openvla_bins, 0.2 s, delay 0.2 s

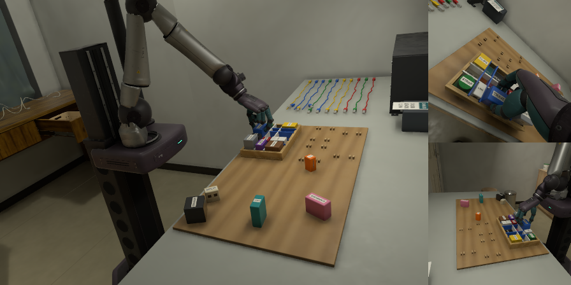R 172 -59 1196, 17 90 41, 88 5 -47, 33, tips 16 23 125, 22 71 126, 4 70 126, -10 40 66, -21 39 60. Base. Camera 1300, -17 -90 -40

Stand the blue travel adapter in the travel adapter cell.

129 131 129 128 128 128 48 128 128 128 128 128 128 128 128 128 128 128 128 128 128 128 128 128 128
